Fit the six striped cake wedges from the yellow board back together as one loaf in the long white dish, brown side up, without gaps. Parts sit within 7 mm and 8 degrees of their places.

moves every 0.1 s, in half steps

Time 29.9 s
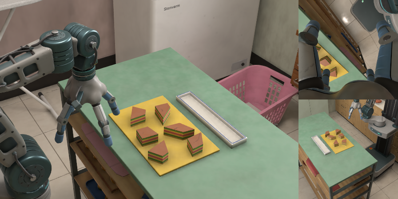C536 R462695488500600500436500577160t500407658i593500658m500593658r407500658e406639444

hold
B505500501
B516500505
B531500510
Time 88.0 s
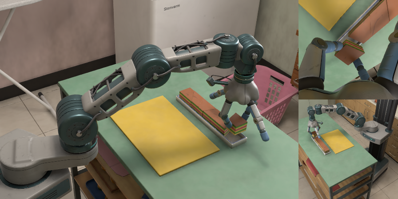C536 R575726529500600500585500553043t500469658i626500636m500531659r374500636e505664512

R497532503
R496532507
R496528507
R497524503
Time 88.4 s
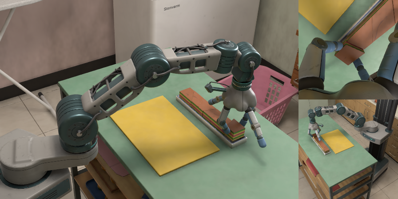C536 R574733530500600500585500552043t500469658i626500636m500531659r374500636e504663512

R498516500
R498512500
R500506502
hold
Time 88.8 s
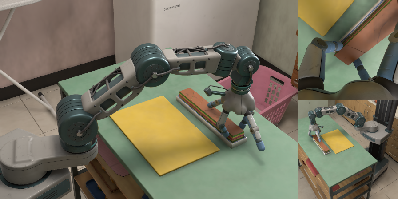C536 R574736530500600500585500552043t500469658i626500636m500531659r374500636e504663512

R500500500
hold
Rt500501500m500498499
Rt500501500m500499500
R500498500t500499500m500501500
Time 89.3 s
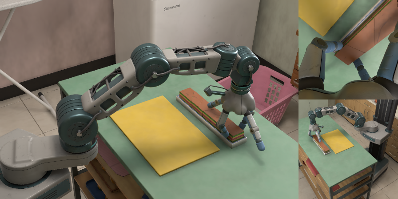C536 R574735530500600500585500552045t500468658i626500636m500532659r374500636e504663512

Rt500497500m500503500
Rt500495499m500505499
Rt500488499i499500501m500512499r501500501
Rt500492500m500509499
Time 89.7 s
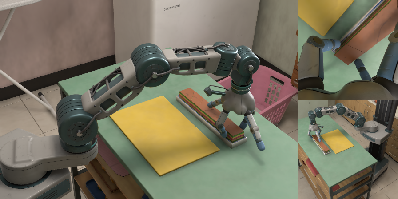C536 R574735530500600500585500552062t500459657i626500636m500540658r374500636e504663512

Rt500496500i498500502r502500502
R500498500t500496500m500505499
R500486500t500493500m500507500
R498468500t500494500
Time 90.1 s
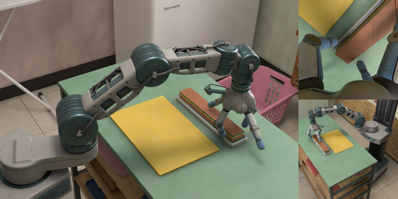C536 R574733530500600500585500552076t500452657i624500638m500547658r376500638e504663512

R494446499
R488428497m500501500
R471416493
R450412488
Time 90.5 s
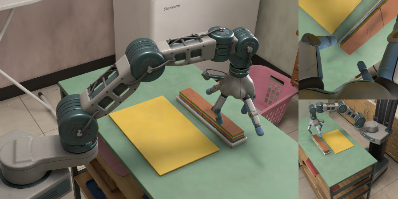C536 R569717529500600500585499552079t500451657i624500638m500549658r376500638e501658511

R424418481
R407430477
R399446475
R400460478
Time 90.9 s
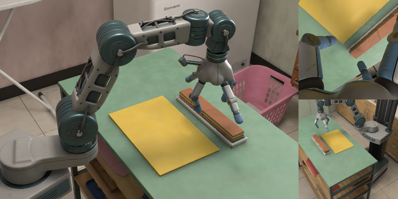C536 R550703524501600500585499552079t500451657i624500638m500549658r376500638e482643507

R420474482e428466474
R446484487
R473492491
hold
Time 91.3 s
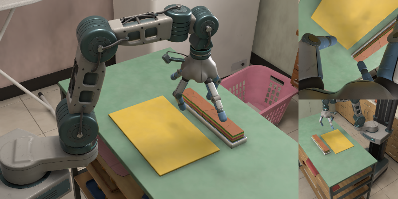C536 R540700522501600500585499552079t500451657i624500638m500549658r376500638e470638503

hold
R500502500
hold
hold
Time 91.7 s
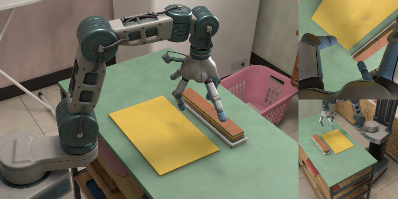C536 R540700522500600500585500552079t500451657i624500638m500549658r376500638e470638503

hold
hold
hold
hold
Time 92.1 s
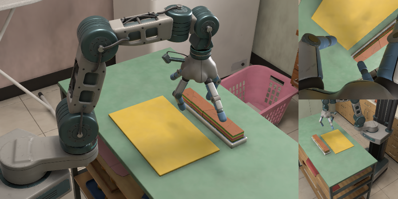C536 R540700522500600500585500552079t500451657i624500638m500549658r376500638e470638503

done
